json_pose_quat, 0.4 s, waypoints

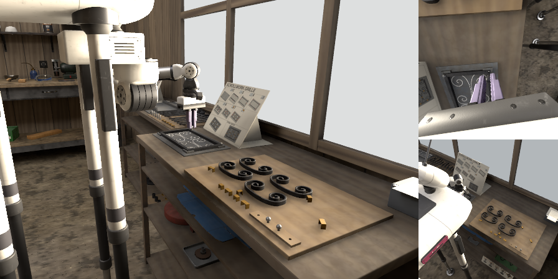R 512 175 137, 0 0 -100, -99 -16 0, 12. Base. Camera -26 -930 434, 47 84 -28, 87 -49 1
{"arm": {"position": [0.512, 0.175, 0.137], "rotation": [0.002, 0.761, -0.649, 0.002], "gripper": 0.012}, "base": [0.000, 0.000, 0.000]}

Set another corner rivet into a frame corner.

{"arm": {"position": [0.511, 0.207, 0.067], "rotation": [-0.001, 0.714, -0.701, 0.001], "gripper": 0.000}}
